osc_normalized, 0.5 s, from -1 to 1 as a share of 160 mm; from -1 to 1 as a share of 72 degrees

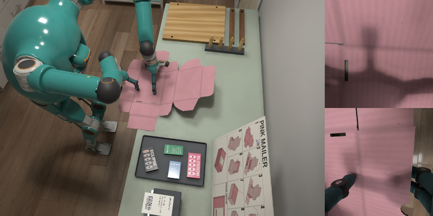R 370 -33 3, 35 -4 -94, -94 -2 -35, 71, tips 0 -44 145, 12 43 147, -12 43 146. L 506 62 -2, 18 2 -98, 1 -100 -2, 126, tips 0 102 126, 12 -102 129, -12 -103 128. Base. Camera 692 -752 1095, -11 50 -86, 99 16 -3

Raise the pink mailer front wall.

[0.082, -0.075, 0.282, 0.076, -0.040, 0.003, 0.07, 0.000, 0.000, 0.000, 0.000, 0.000, 0.000, 0.000, 0.000, 0.000, 0.002, 0.001, -0.016, 0.000, 0.000, 0.000, -1.00, 0.000, 0.000, 0.000, 0.000, 0.000, 0.000, 0.000, 0.000, 0.000, 0.000, 0.000, 0.000]
